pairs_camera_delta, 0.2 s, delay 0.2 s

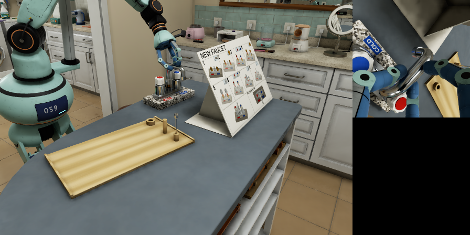R -8 -215 1081, 38 92 -6, -36 9 -93, 24, tips 0 -15 146, 23 14 146, -14 11 147. Camera 1292, 0 -89 -45

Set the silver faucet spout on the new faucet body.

position x=+1 y=+10 z=+6 rotation rx=-0.5 ry=+0.2 rz=+0.3 grip=-15 thumb thumb_x=+0 thumb_y=+6 thumb_z=-3 index index_x=-1 index_y=-1 index_z=+0 middle middle_x=+9 middle_y=-9 middle_z=-5
